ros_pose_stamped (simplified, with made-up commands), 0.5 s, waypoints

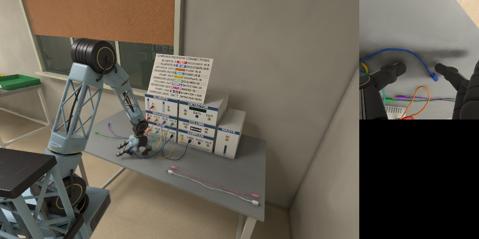R 579 -86 20, 20 18 -96, -28 95 12, 60, tips 0 -39 166, 30 123 159, 0 45 175, -30 125 156. Base. Camera -340 -492 774, 88 13 -45, 16 -99 4
pose: {position: {x: 0.5785, y: -0.0864, z: 0.0198}, orientation: {x: -0.132, y: 0.982, z: 0.075, w: 0.111}}
gripper: {position: 0.0601}
thumb: {thumb_x: 0.0000, thumb_y: -0.0388, thumb_z: 0.1661}
index: {index_x: 0.0303, index_y: 0.1226, index_z: 0.1589}
middle: {middle_x: 0.0000, middle_y: 0.0447, middle_z: 0.1748}
ring: {ring_x: -0.0303, ring_y: 0.1251, ring_z: 0.1564}
base: {forward: 0.0000, left: 0.0000, turn_left: 0.000}

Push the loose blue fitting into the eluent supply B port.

pose: {position: {x: 0.5790, y: -0.0860, z: 0.0215}, orientation: {x: -0.131, y: 0.981, z: 0.091, w: 0.107}}
gripper: {position: 0.0818}
thumb: {thumb_x: 0.0000, thumb_y: -0.0603, thumb_z: 0.1741}
index: {index_x: 0.0303, index_y: 0.1259, index_z: 0.1557}
middle: {middle_x: 0.0000, middle_y: 0.0450, middle_z: 0.1749}
ring: {ring_x: -0.0303, ring_y: 0.1257, ring_z: 0.1567}
base: {forward: 0.0000, left: 0.0000, turn_left: 0.001}
